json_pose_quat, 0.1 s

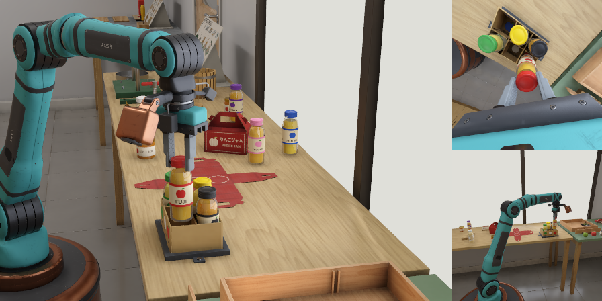R 666 -517 202, 1 0 -100, 89 -45 0, 39. Base. Camera 898 -1810 656, -10 95 -31, 99 11 0
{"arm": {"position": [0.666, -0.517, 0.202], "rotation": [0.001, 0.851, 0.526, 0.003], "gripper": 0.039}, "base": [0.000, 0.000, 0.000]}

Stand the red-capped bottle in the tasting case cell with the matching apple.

{"arm": {"position": [0.666, -0.517, 0.177], "gripper": 0.029}}
